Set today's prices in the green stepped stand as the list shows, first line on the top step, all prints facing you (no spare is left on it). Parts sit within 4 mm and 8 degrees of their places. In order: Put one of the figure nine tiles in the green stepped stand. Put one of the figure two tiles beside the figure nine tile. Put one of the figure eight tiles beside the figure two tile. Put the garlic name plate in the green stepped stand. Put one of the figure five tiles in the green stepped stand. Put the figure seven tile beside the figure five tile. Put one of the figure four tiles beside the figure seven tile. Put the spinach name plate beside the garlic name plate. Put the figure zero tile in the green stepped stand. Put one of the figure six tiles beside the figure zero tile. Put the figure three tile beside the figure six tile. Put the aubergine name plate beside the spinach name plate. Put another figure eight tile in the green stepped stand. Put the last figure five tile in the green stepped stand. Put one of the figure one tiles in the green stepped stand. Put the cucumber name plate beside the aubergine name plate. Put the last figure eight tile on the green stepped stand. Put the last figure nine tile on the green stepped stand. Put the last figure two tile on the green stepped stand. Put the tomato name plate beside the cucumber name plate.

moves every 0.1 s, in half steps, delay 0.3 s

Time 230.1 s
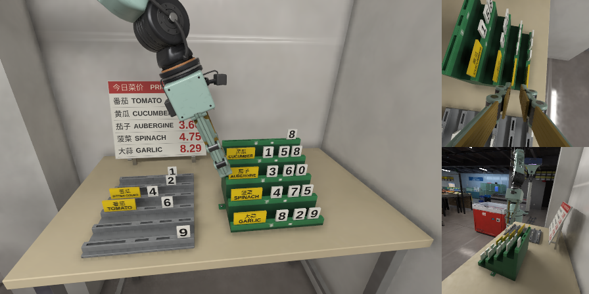C524 R498571371536593505512501401022e386420324

R432550444497500511500
R446568457
R464578468498502508500
R481578483
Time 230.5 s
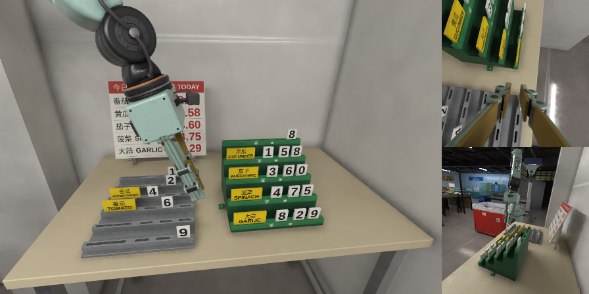C524 R482580357532595505512501401022e381415318

R492566493
R497546499
R500528500
R500512500
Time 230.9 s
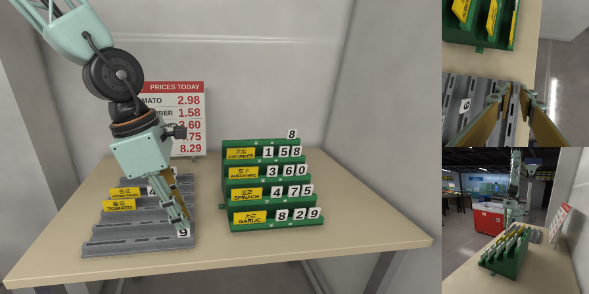C524 R475596351528596504511501401022e386419319

hold
hold
hold
R500500500500500500478
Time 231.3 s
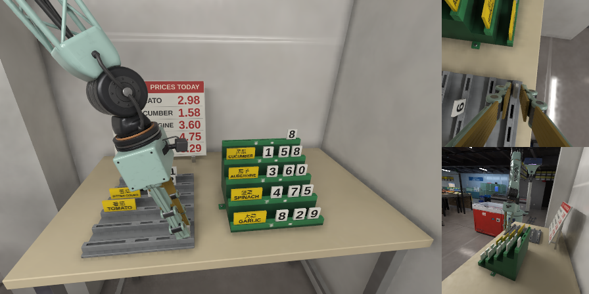C524 R475601351528596503511500401022e391422321

hold
hold
hold
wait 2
R500490500
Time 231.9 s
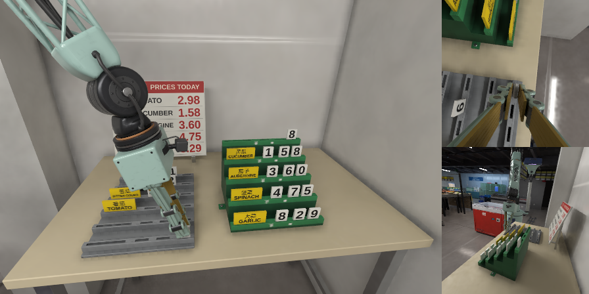C524 R475601351528596503511500401008e391422321

R500470500
R500444500
R502422503
R511410512
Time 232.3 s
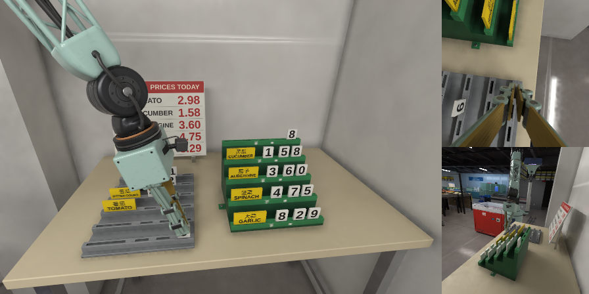C524 R475601351528596503511500401005e391422321

R528408526
R546422541
R562440557
R574458567
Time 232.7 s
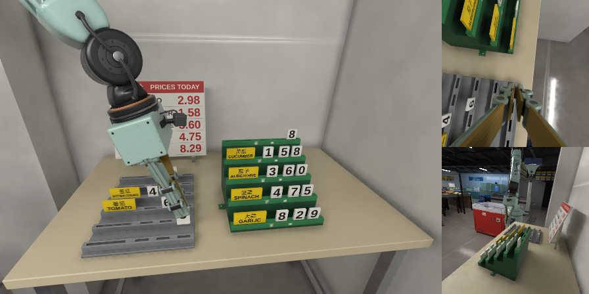C524 R476585352528596504511500401005e381415316

R575466570
R576468572
R578468571
R578470571
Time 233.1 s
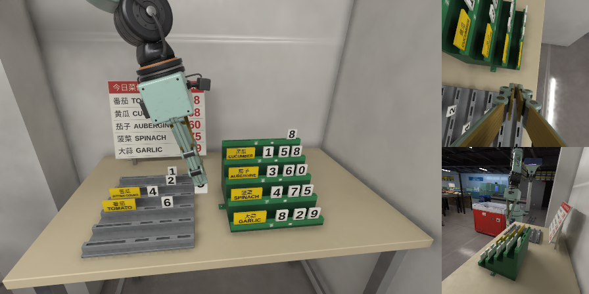C524 R488570363526597503511500401005e382416320

R576470572
R576468572
R577468569
R578470571
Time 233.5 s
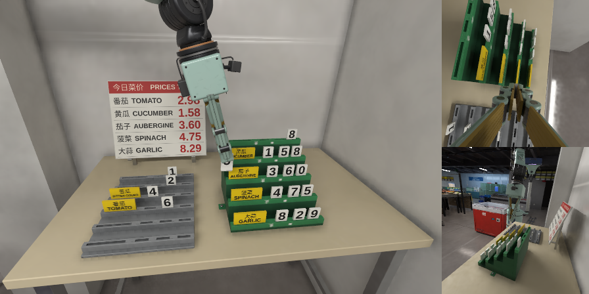C524 R504563379525597502511499401005e391424328

R579472573
R578470571
R578470571
R575476568
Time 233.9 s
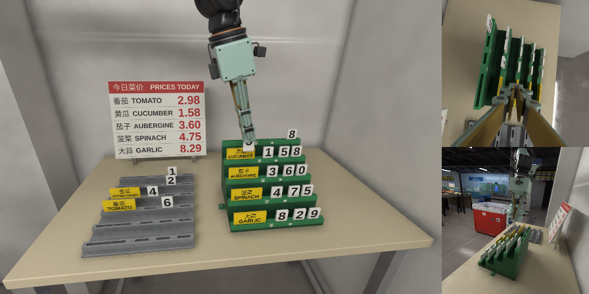C524 R520555394525597502511500401005e402436337

R569486562
R562496555
R549520544
R534542532
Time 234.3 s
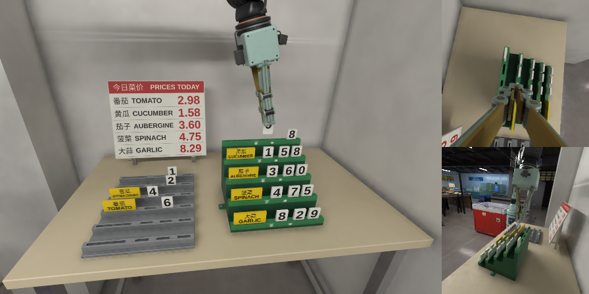C524 R536548410525597502511500401005e414453347

R520544519
R508532507
R503514501
hold
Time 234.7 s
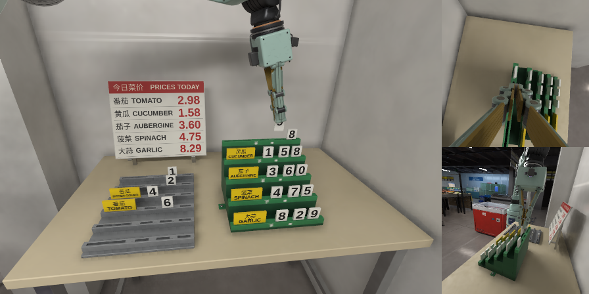C524 R546551419526597503511500401005e424471355

hold
R500502500
R500506500
R500510500498498501500
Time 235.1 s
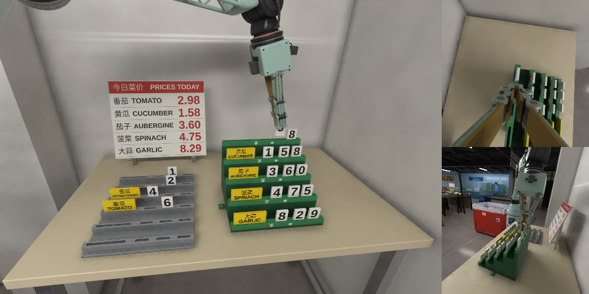C524 R547555420528596503511500401005e424471355

R501512502
R501512502
R500510500
R500510500
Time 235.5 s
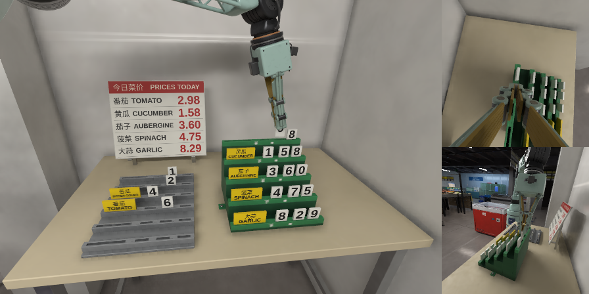C524 R547556420527596503512500401005e424472355

R500512500
R500512500
R500512500
R500510500
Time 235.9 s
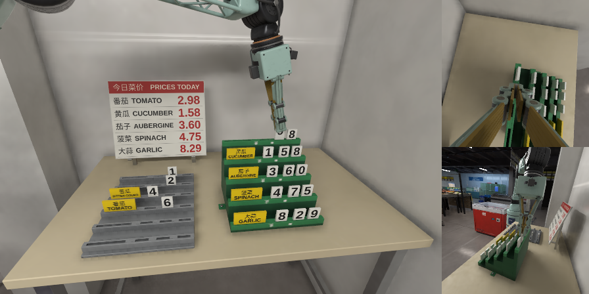C524 R548558420527596503512499401005e424473355

R500506500
R500504500500500500516
hold
hold
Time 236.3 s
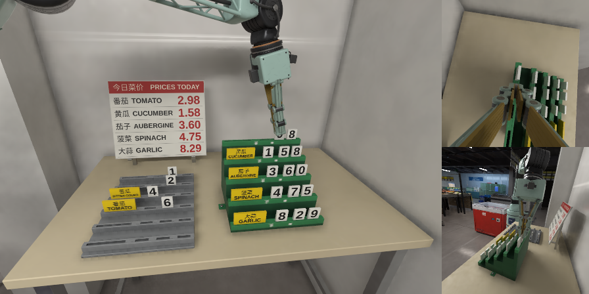C524 R548561420527596503512499401005e424473355

hold
hold
hold
hold
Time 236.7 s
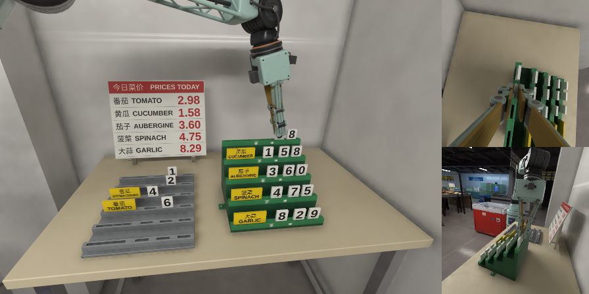C524 R548561420527596503512499401018e424473355

hold
R497480499
R493458499
R466446496
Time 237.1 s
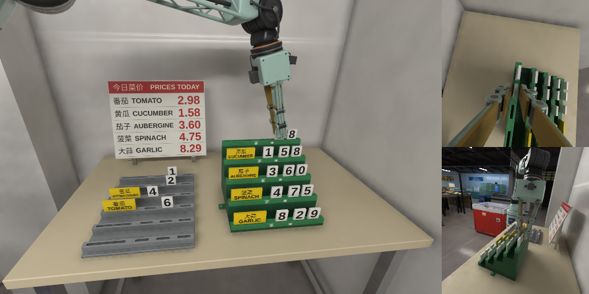C524 R548561420527596503512499401022e424473355

R437454494499500503500
R412476489500500504500
R404506487
R396522486498502505500
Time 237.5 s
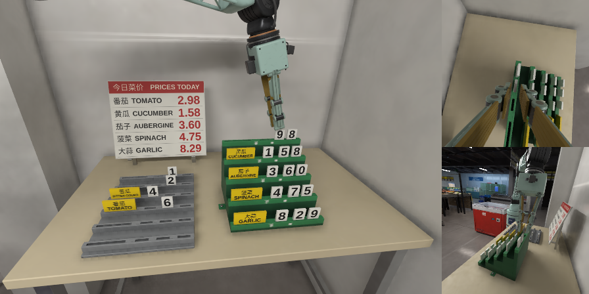C524 R542553419527596503512500401022e421468354

R393524488498500508500
R395526487498500508500
R396528486499500510500
R396530489499500510500
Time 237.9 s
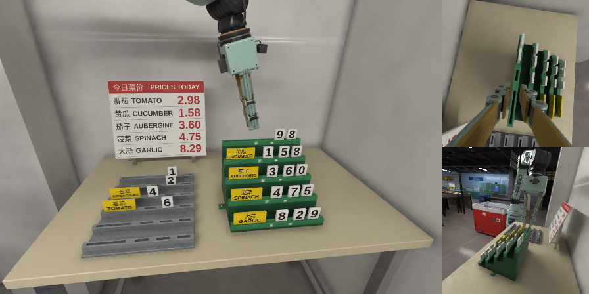C524 R521555417526597503512500401022e406447350

R397536488499500510500
R399540487497500511500
R400542489497500511500
R403546490499500510500
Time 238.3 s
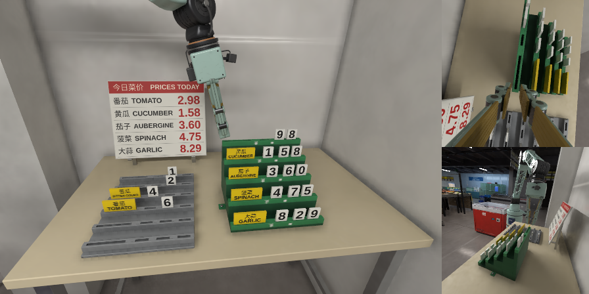C524 R498561414523597503512500401022e393434347

R405548489499502510500
R407554490
R410560490498500508500
R427572492498500508500
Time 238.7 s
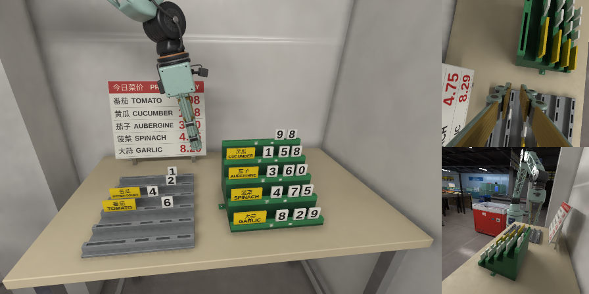C524 R476571411519598503512500401022e383427345

R449586494499500507500
R471584498499500507500
R487570498
R497552499
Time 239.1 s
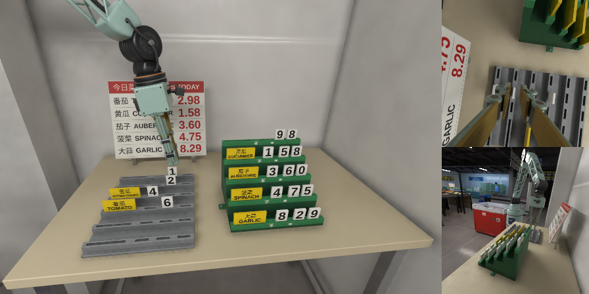C524 R458586410517599502511500401022e378425347

R500534500
R498516501
hold
hold
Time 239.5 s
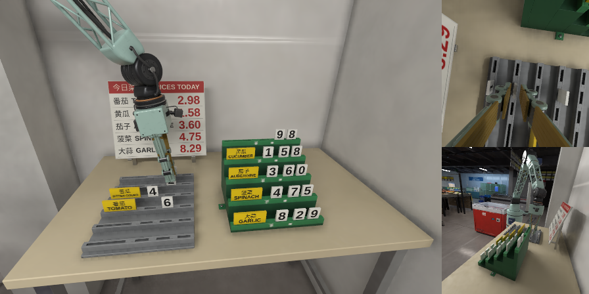C524 R456600409514599501511500401022e383431353

hold
R500500500500500500478
hold
hold
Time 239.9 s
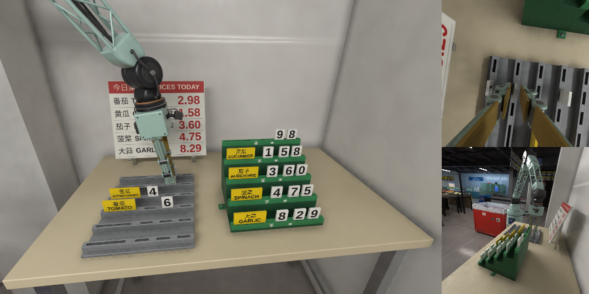C524 R455601409514599502512500401022e384432354

hold
hold
hold
R500498500
R500482500
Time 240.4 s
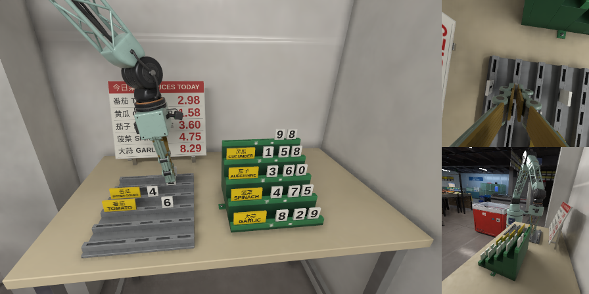C524 R455601409514599501511500401005e384432354

R502460499
R506434503
R513416511
R530410522
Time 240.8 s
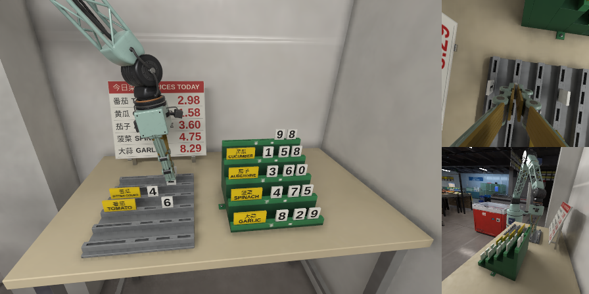C524 R455599409514599502512500401005e383431353

R549416535
R566432546
R576444550
R585452547
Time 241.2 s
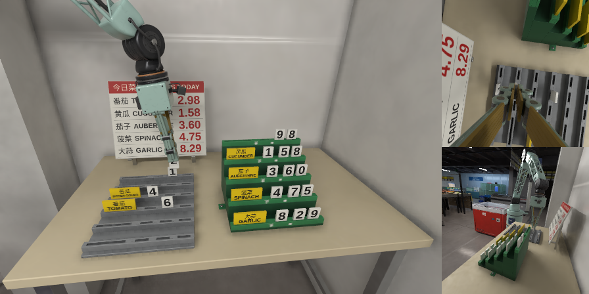C524 R460580413514599502512500401005e378426348

R592454538
R599458525
R604464514
R606468501
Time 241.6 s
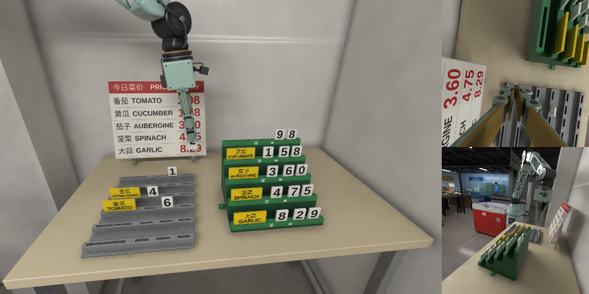C524 R477567423512599500512499401005e385431352

R607472491
R609476486
R608478481
R606480480
